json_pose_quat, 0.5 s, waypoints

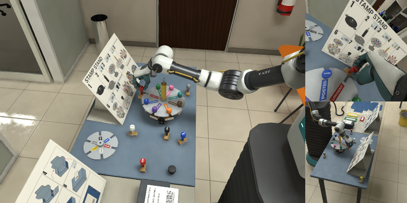R 557 -480 129, 0 0 -100, 99 -14 0, 14, tips 16 34 123, 24 66 125, 5 59 124, -10 43 56, -22 42 51. Base. Camera 371 357 888, 11 -70 -71, -99 -14 -1
{"arm": {"position": [0.557, -0.480, 0.129], "rotation": [0.001, -0.755, -0.655, 0.000], "gripper": 0.014, "thumb": [0.016, 0.034, 0.123], "index": [0.024, 0.066, 0.125], "middle": [0.005, 0.059, 0.124], "ring": [-0.010, 0.043, 0.056], "little": [-0.022, 0.042, 0.051]}, "base": [0.000, 0.000, 0.000]}

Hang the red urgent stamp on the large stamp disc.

{"arm": {"position": [0.554, -0.480, 0.127], "gripper": 0.000, "thumb": [0.016, 0.052, 0.117], "index": [0.022, 0.053, 0.121], "middle": [0.006, 0.053, 0.121], "ring": [-0.010, 0.044, 0.056], "little": [-0.021, 0.041, 0.051]}}
